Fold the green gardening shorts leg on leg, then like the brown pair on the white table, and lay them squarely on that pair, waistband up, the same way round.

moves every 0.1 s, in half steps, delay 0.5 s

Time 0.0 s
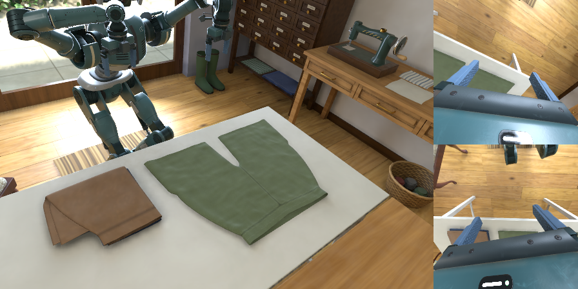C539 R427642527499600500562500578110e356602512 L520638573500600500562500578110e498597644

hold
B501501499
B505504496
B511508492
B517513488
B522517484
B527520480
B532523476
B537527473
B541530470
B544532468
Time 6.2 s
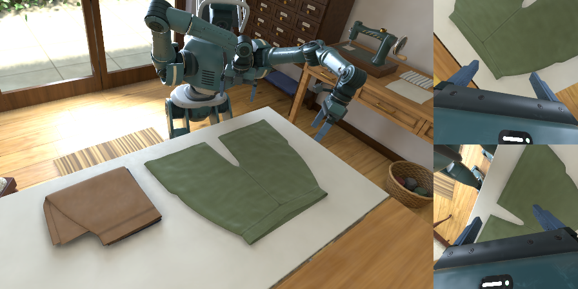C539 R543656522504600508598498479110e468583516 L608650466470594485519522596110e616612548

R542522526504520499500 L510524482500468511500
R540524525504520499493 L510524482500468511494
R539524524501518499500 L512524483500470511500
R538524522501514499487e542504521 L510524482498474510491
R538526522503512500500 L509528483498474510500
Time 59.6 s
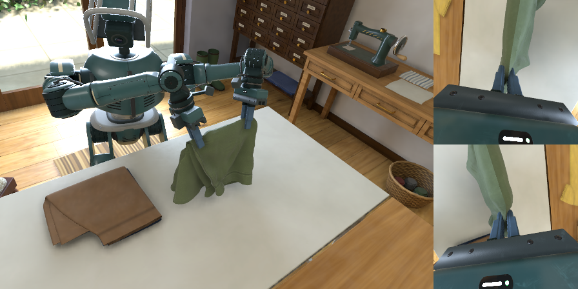C539 R509644430540591489556466425008e415618432 L545644456499591458443534575008e564630543

hold
hold
hold
hold
hold
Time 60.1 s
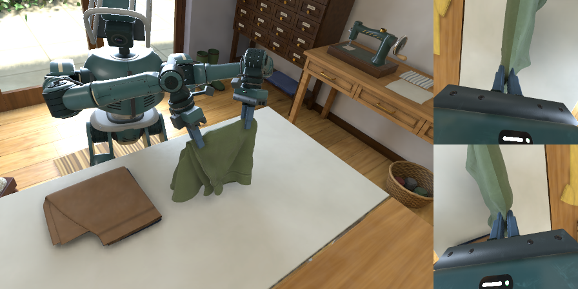C539 R509644430540591489556466425008e415618432 L545644456499591458443534575008e564630543

hold
hold
hold
hold
hold
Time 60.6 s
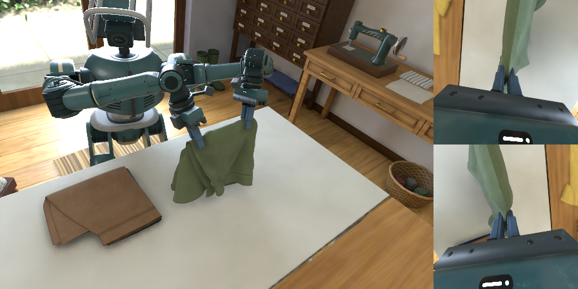C539 R509644430540591489556466425008e415618432 L545644456499591458443534575008e564630543

hold
hold
hold
hold
hold
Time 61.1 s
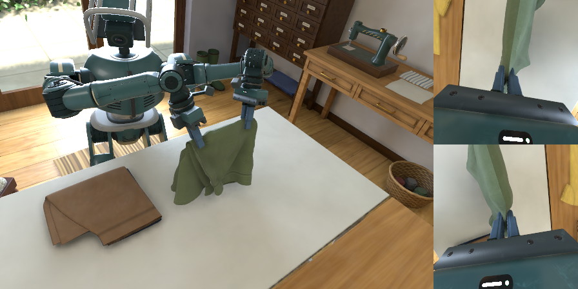C539 R509644430540591489556466425008e415618432 L545644456499591458443534575008e564630543

hold
hold
hold
hold
hold
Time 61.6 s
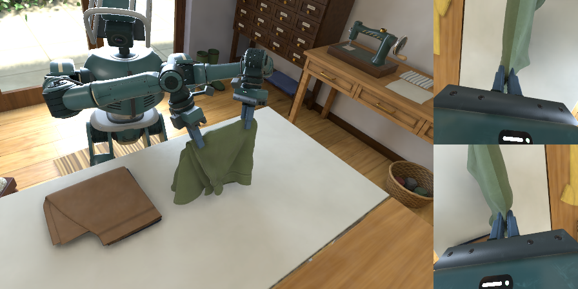C539 R509644430540591489556466425008e415618432 L545644456499591458443534575008e564630543

hold
hold
hold
hold
hold
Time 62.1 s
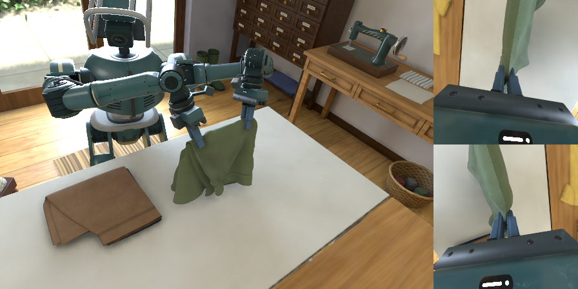C539 R509644430540591489556466425008e415618432 L545644456499591458443534575008e564630543

hold
hold
hold
hold
hold
hold
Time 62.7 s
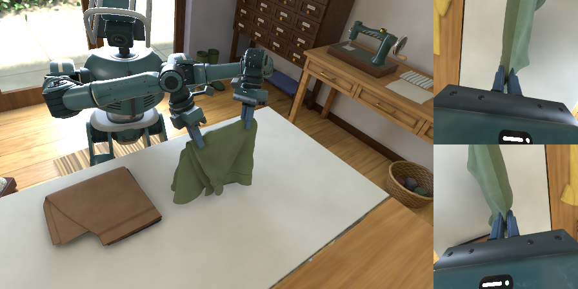C539 R509644430540591489556466425008e415618432 L545644456499591458443534575008e564630543

hold
R496498493499500499500 L496498493499502499500
R490496484 L490496484497502497500
R486496477497502497500 L488494476497502497500
R484494474496502498500 L487494471497502497500
R481494471496502498500 L485494467496502498500
R478492466494502497500 L482494464494502497500e495482477
R477494461494504497500 L480494461494502497500
R474494458494504497500 L478492457494502494500
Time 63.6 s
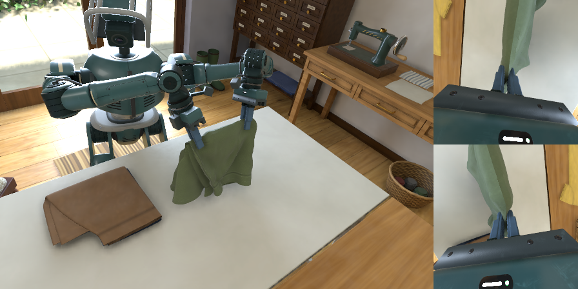C539 R508644428541591488556465425008e414618431 L544644455499591458444535575008e564629541

R473492454494502497500 L477492450494502494500
R470492451493502496500 L474492447493504496500
R470492448493504496500 L473492446493504496500
R469492447493504496500 L473492443493504496500
R467494443493504496500 L472492439493504496500
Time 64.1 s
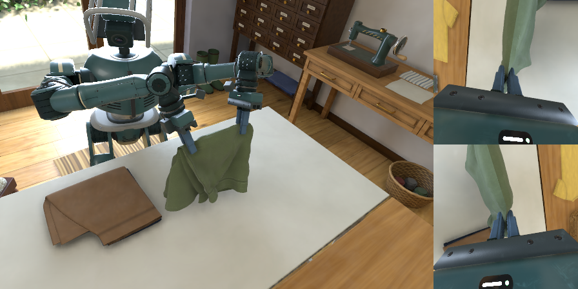C539 R503642420543589484553461425008e408618429 L539642446500589454446539575008e563625535

R465494440492504494500 L470494437492504494500
R463494438492504494500 L470494434492504494500
R463494438492504494500 L469494433492504494500e474482450
R465496437492506494500 L470496431492504494500e473482451
R463496435490506496500 L470496431492504494500
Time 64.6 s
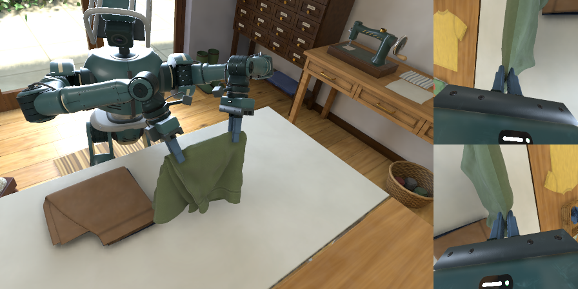C539 R496640407545586478550455426008e400619426 L533641432502586450450545574008e560621523

R462498434492504497500 L469496430490504496500
R462500434493504496500 L469498430490504496500
R463498435493504496500 L470498431492504494500
R463498435492506497500 L470498431492504494500
R466498438490506496500 L472498433490504496500
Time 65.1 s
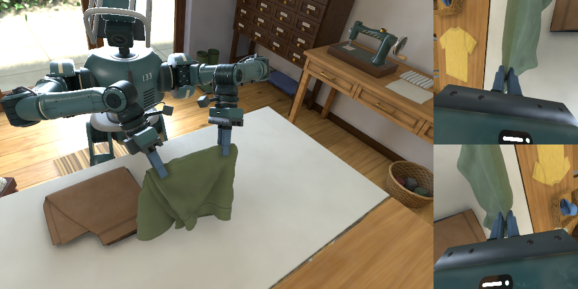C539 R487639391549582471545448428008e391622423 L525639414504583444455552573008e554617509

R466500438490504496500 L473498434492502497500
R467500440492504497500 L475498436493502496500
R467500443494504497500 L475500439493504496500
R470500446493504496500 L477500441492504494500
R471500450492504497500 L480498444493502496500
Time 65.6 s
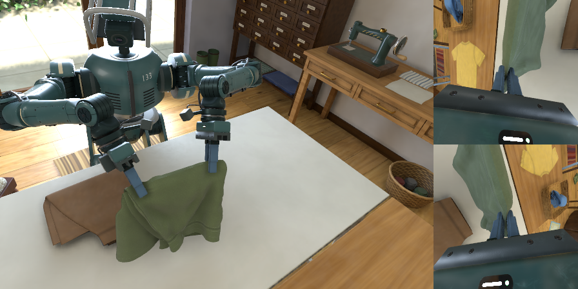C539 R478639374550578463540441430008e385624422 L516639395505578438460559571007e545616495

R473500451493504498500 L480500447493502496500
R476502454494504497500 L481500451493502496500
R478502460 L485500456494502497500
R480502464494502497500 L487500460494502497500
R484500469494502497500 L489500466
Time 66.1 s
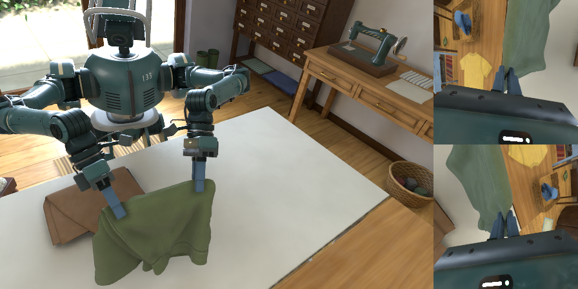C539 R470639358552574457535435433008e382627421 L509639379506574433465564568007e534617483

R484500471496504498500 L491500470496502498500
R488500476 L492500474496502498500
R491502481497502500500 L498500480497500497500
R493500490 L500498489
hold
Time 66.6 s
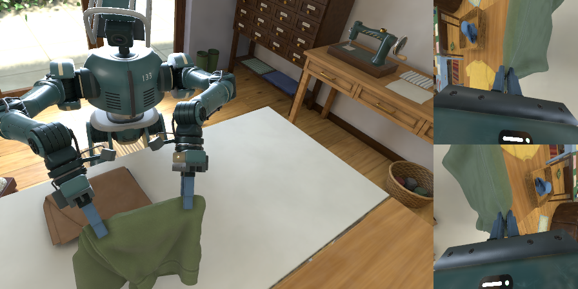C539 R464639347553570452532431435008e383629420 L503640366506570429468568565007e522620474

hold
hold
hold
hold
R499498499 B499499501
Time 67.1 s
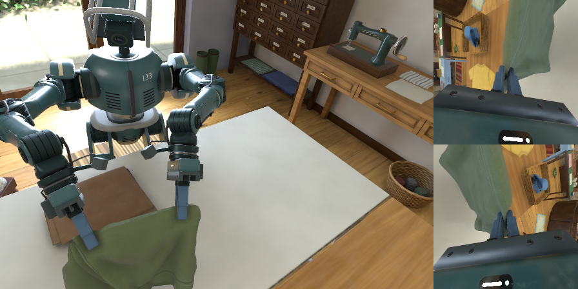C539 R461640341553569450531430436008e384629420 L501640360506569428470570564007e515621470

B495495504
B490488508
B485482513
R496498501 B481476517
B478472520
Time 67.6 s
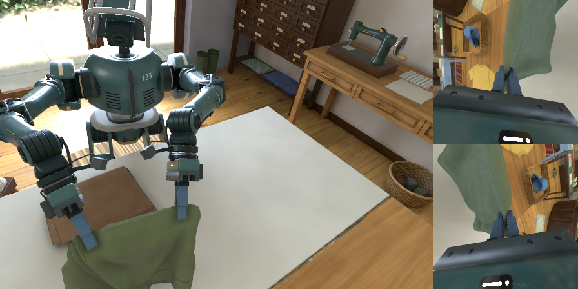C539 R461640341553569450530429436008e384629420 L501640360506569428470570564007e515621470

B475468522
B472465524
B470463526
B470463526
B471464525
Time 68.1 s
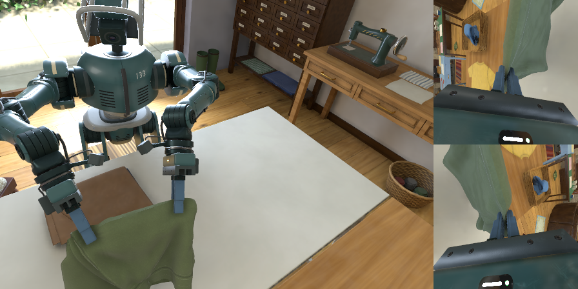C539 R459640345554569452533430437008e379629421 L498640365508569428467570563007e508621476

B473465524
B475468523
B478472520
B481477517
B486483512
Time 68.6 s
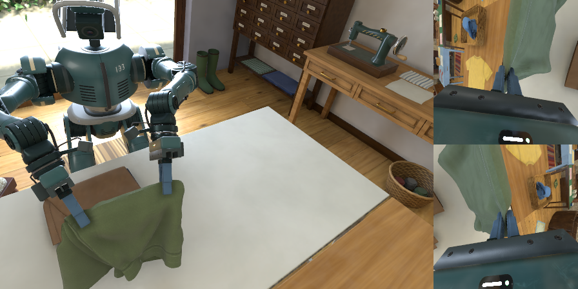C539 R453640354558568456538429440008e366629423 L490640378515569429462570560007e490621489

B490489508
B495495504
hold
hold
hold
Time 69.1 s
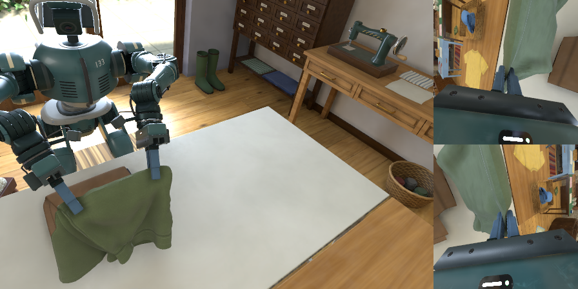C539 R446640362562568461543429444008e354629424 L481640389521569430457570557007e471621500

hold
L500498500
R500500500 L500500500
hold
hold
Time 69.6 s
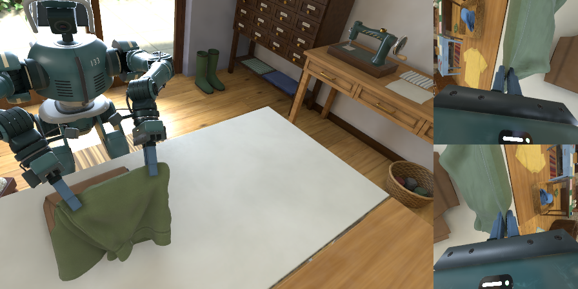C539 R446640364562568462544429444008e353629424 L480640390521569431456570556007e470621501

hold
hold
hold
hold
hold
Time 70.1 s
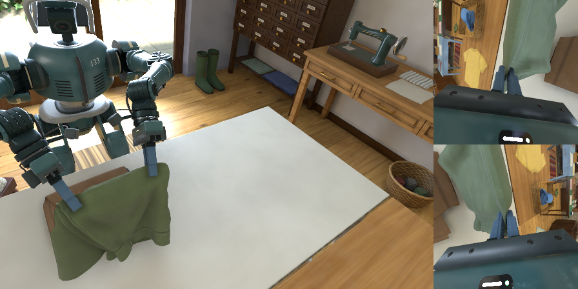C539 R445640363562568462543429444008e353629424 L480640390521569431456570556007e470621501

hold
hold
hold
hold
hold
